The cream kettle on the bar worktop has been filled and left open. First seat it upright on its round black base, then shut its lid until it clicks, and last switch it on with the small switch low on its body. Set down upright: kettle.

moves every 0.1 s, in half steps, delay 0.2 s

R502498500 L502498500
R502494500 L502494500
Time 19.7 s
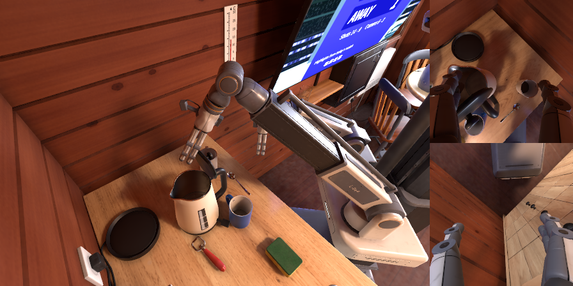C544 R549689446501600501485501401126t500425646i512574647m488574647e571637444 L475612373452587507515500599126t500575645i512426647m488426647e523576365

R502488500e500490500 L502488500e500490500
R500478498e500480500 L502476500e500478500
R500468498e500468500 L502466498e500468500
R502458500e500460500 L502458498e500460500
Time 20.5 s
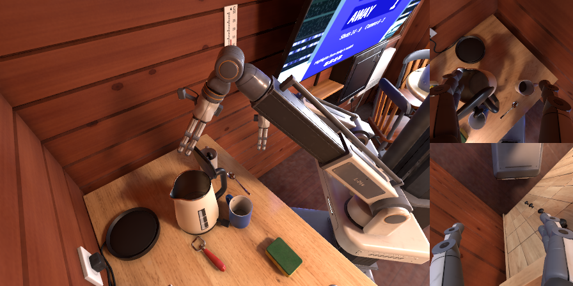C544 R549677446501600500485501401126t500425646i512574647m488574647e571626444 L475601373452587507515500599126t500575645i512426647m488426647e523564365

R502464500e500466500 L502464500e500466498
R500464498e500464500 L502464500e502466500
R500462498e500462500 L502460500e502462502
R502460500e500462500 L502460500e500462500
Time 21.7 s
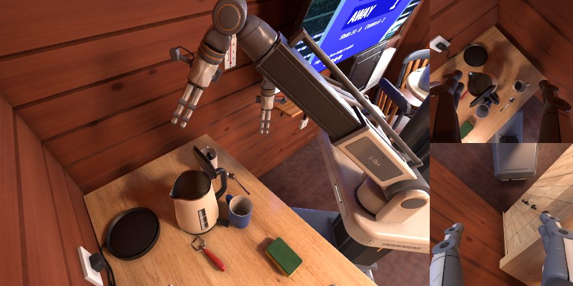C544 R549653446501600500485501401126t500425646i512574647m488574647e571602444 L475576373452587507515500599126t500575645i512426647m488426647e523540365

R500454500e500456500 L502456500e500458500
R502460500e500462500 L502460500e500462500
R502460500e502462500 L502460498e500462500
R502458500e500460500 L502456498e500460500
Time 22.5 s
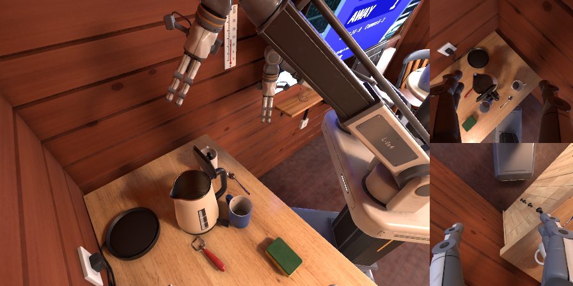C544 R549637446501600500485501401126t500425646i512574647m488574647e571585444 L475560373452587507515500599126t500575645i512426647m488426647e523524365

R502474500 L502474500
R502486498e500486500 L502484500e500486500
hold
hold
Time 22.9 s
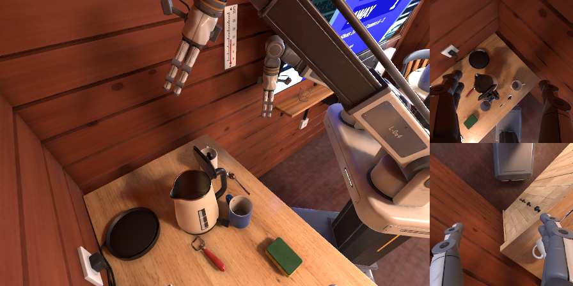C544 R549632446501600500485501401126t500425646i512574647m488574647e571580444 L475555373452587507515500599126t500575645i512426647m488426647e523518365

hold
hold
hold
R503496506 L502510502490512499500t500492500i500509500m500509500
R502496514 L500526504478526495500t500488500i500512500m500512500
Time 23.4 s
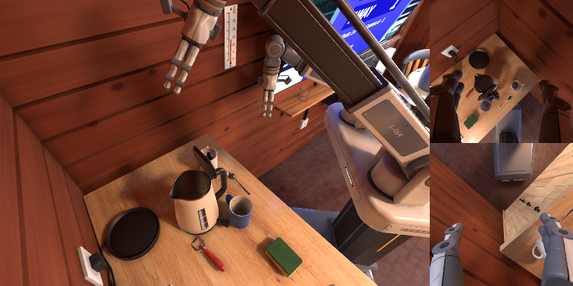C544 R549631446501600500485501401126t500425646i512574647m488574647e572580444 L475555373452587507515500599126t500575645i512426647m488426647e523518365

R503496523 L499546508467540492500t500489500i500511500m500511500
R507496529 L499556510459552489500t500491500i500511500m500511500
R510498535 L501564512455558486500t500493500i500511500m500511500
R509498539 L501564512456560485500t500494500i500511500m500511500
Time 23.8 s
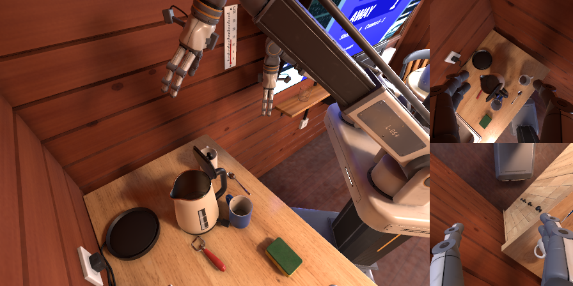C544 R549631450501600500485500401126t500425646i512574647m488574647e572580447 L475564374458591500540519590106t500562646i512439647m488439647e520524370

R509498545 L503566512456562483500t500494500i500511500m500511500
R510498548 L505564511456562481500t500494500i500511500m500511500
R511498546 L505564511458562479500t500493500i500511500m500511500
R509496539 L507564511460564477500t500492500i500504500m500504500
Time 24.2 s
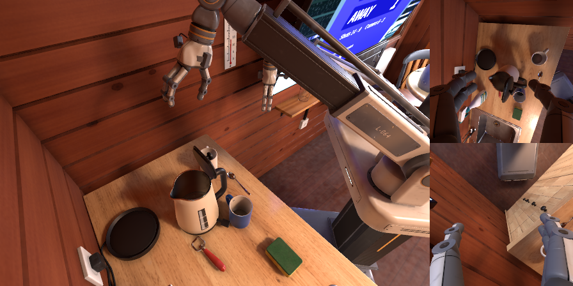C544 R551631459501600500485500401126t500425646i512574647m488574647e573580454 L475578376466593487576535555085t500555646i512453647m488453647e516535378

R506496533 L509564511461564473500t500491500i500505500m500505500
R507498527 L511562509461562471500t500491500i500504500m500504500
R506498521 L511562509463562471500t500491500
R504498515 L511560509465562470500t500495499i500506499m500506499
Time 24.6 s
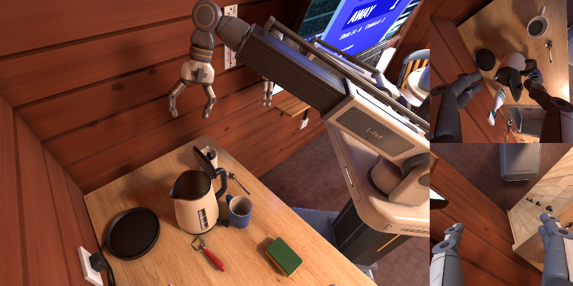C544 R552631467501600500485500401126t500425646i512574647m488574647e574580459 L476591378475593473596528506068t500545646i512460647m488460647e512547387

L513560510466562468500t500499500i500501500m500501500
L515560508466562466500t500494499i500505499m500505499
L517560508466560464500t500499500i500499500m500499500
L517558508468560462500
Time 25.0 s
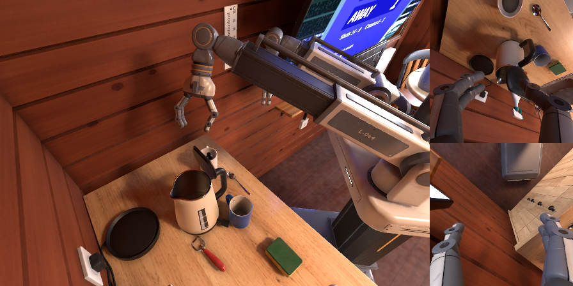C544 R552631469501600500485500401126t500425646i512574647m488574647e574580461 L478605380481590460592502460059t500540646i512463646m488463646e511560395

L517556506469558460500
L519556506469558458500
L519556506469558456500
L522556505469556454500i500499500m500499500
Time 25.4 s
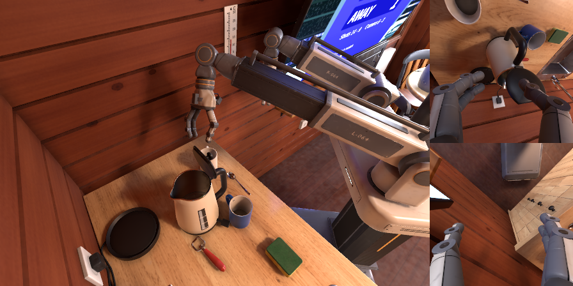C544 R552631469501600500485500401126t500425646i512574647m488574647e574580461 L482617381486583447564466431059t500539646i512463646m488463646e512573403

L522554503472554452500
L524554505472554452500
L524552505472554450500
L524552503470552448500
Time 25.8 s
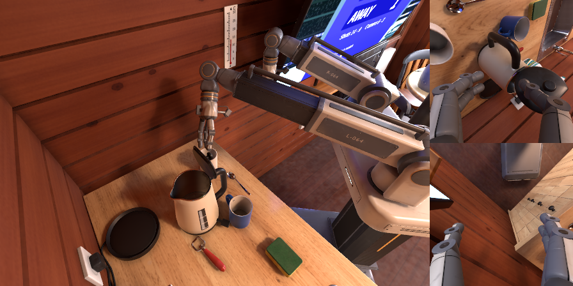C544 R552631469501600500485500401126t500425646i512574647m488574647e574580461 L486628382489575434518437425059t500539646i512462646m488462646e514588410

L526550501470550448500
L526550501472548446500
L526548501472544446500
L524544499474540448500
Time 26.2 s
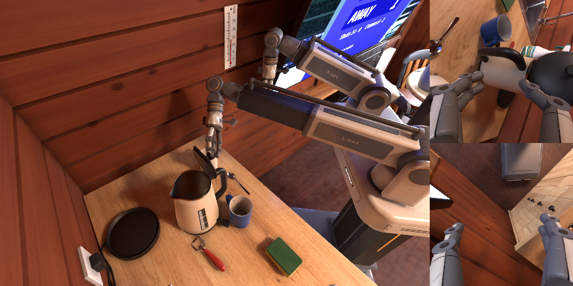C544 R552631469501600500485500401126t500425646i512574647m488574647e574580461 L491639382489563423466425443060t500539646i512462646m488462646e519603416

L520534498479532459500
L516522500486522470500
L508510499492512485500
L504502498
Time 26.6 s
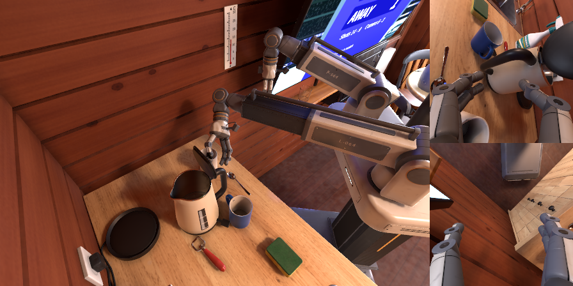C544 R552631469501600500485500401126t500425646i512574647m488574647e574580461 L495647382488554417434433466060t500539646i512462646m488462646e522614419

hold
hold
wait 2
R502494498 L502494498
hold
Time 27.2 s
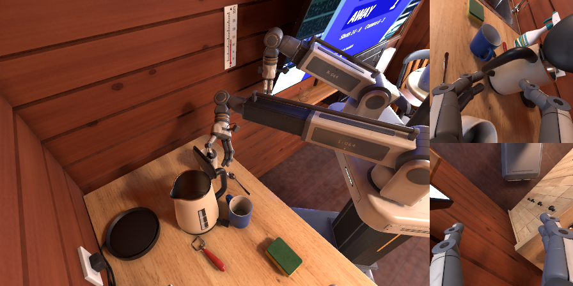C544 R552631469501600500485500401126t500425646i512574647m488574647e574580461 L495647382488553416432434468060t500539646i512462646m488462646e523615419

hold
hold
L503508488500494500500
L505518476500488500500
R502498498 L504526466500484500500
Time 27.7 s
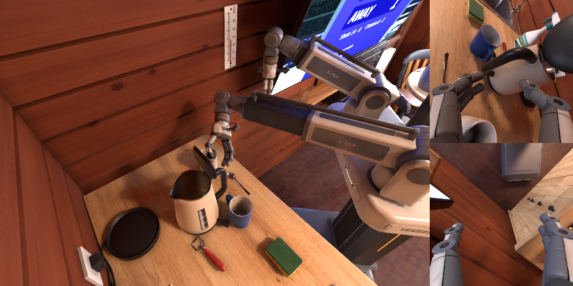C544 R552631468501600500485500401126t500425646i512574647m488574647e574579461 L495647382488553416432434468060t500539646i512462646m488462646e523615418

L507528463500482500500
L508526465500484500500
L510522467500488500500
L512516471500492500500
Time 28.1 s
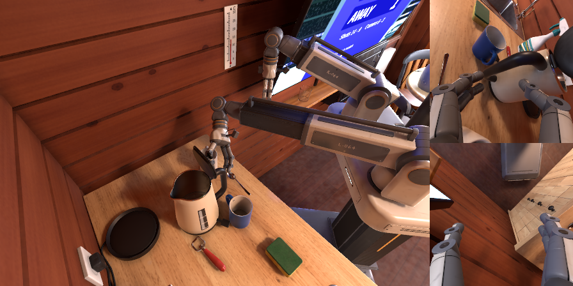C544 R552631468501600500485500401126t500425646i512574647m488574647e574579461 L496653375498553415436434460060t500539646i512462646m488462646e519620413

L511512473
L511508477
L512506481
L508504487
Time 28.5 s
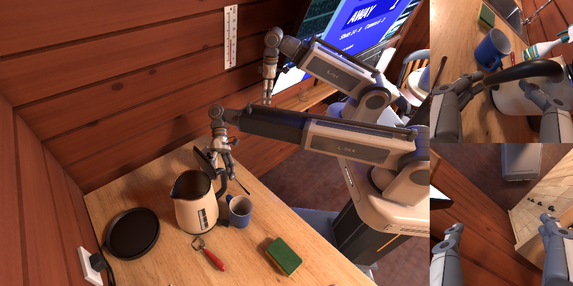C544 R552631468501600500485500401126t500425646i512574647m488574647e574579461 L498656370502553415438434457060t500539646i512462646m488462646e519623408

L505500495
hold
Lt500496500i500504500m500504500
Lt500495500i500505500m500505500
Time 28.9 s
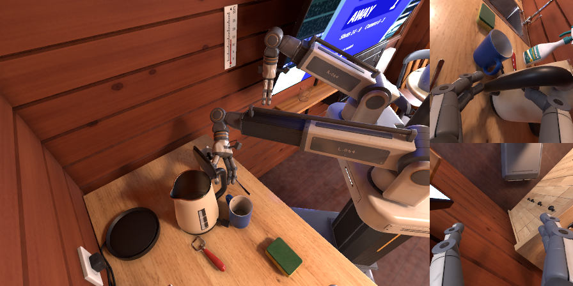C544 R552631468501600500485500401126t500425646i512574647m488574647e574579461 L499657368502553415438434457060t500539646i512462646m488462646e520623407

Lt500495500
Lt500495500i500505500m500505500
Lt500495500i500505500m500505500
Lt500495500i500505500
Lt500495500i500505500m500499500
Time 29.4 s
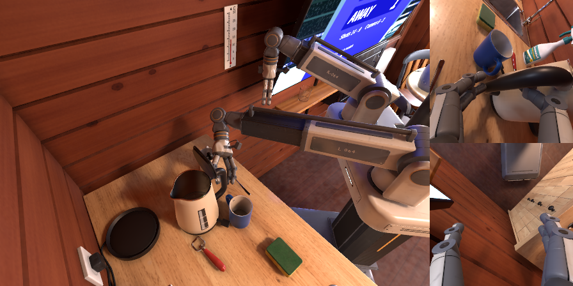C544 R552631468501600500485500401126t500425646i512574647m488574647e574579461 L499657368502553415438434457049t500533646i512468646m488467646e520623407

Lt500501500i500505500m500499500
Lt500501500i500505500
Li500505500
Li500505500
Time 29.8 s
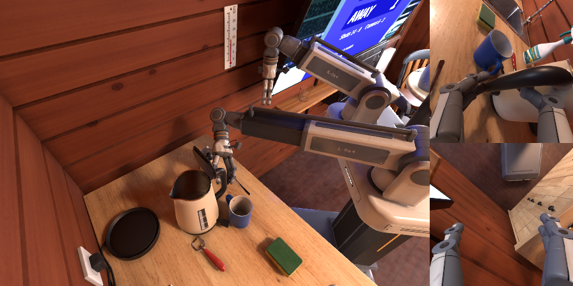C544 R552631468501600500485500401126t500425646i512574647m488574647e574579461 L499657368502553415438434457044t500531646i512473646m488467647e520623407

Li500505500
Li500505500
Li500505500
Li500505500
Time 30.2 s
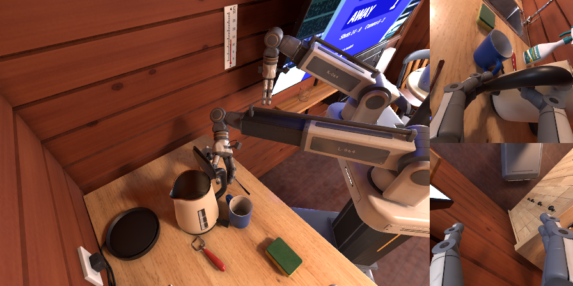C544 R552631468501600500485500401126t500425646i512574647m488574647e574579461 L499657368502553415438434457042t500532646i512479646m488467647e520623407

Li500505500
Li500505500
Li500505500
Li500505500
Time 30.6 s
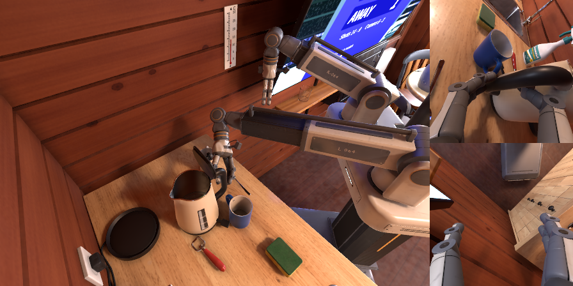C544 R552631468501600500485500401126t500425646i512574647m488574647e574579461 L499657368502553415438434457039t500532646i512484646m488467647e520623407

Lt500499500i500501500
Lt500487497i500507497m500509499
Lt500480494i500512494m500515497
Lt500484495i500510495m500512497
Lt500484495i500512495m500515497
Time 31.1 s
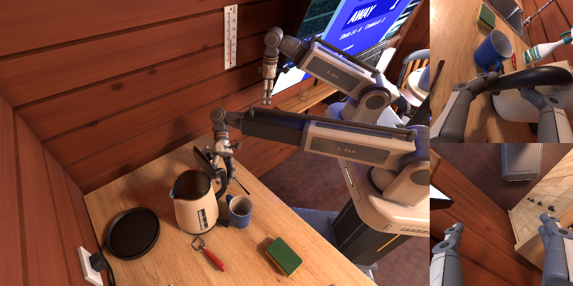C544 R552631468501600500485500401126t500425646i512574647m488574647e574579461 L499657368502553415438434457034t500529645i512488646m488468647e520623407

Lt500481494i500513494m500518496
Lt500478492i500516493m500520495
Lt500475491i500517492m500522494
L502496500t500472488i500520490m500525492
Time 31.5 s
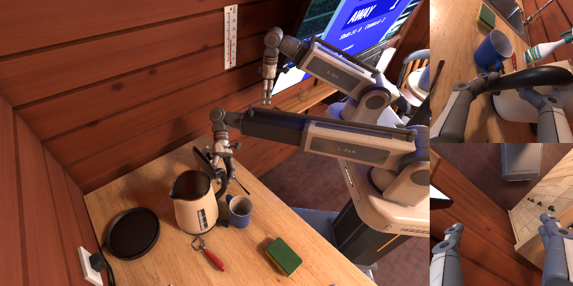C544 R552631468501600500485500401126t500425646i512574647m488574647e574579461 L499657367502554416437435457031t500527645i512490645m488468646e520623407

L502490500m500525492
L502480500t500472488i500523489m500527492
L500466500
L496454502
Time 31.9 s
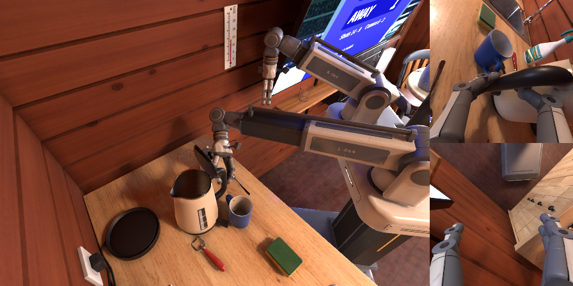C544 R552631468501600500485500401126t500425646i512574647m488574647e574579461 L499657368503554416437436456028t500525644i512489645m488469646e519622407

L490450503i500525487m500530491
L485450504
L485458504
L490468503
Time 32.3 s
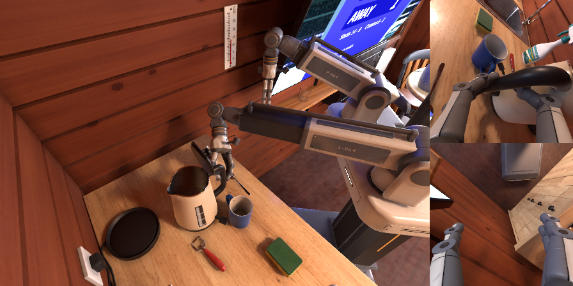C544 R552631468501600500485500401126t500425646i512574647m488574647e574579461 L497650368504555417436438456028t500523644i512489646m488467646e517615407

L496482502
hold
hold
hold
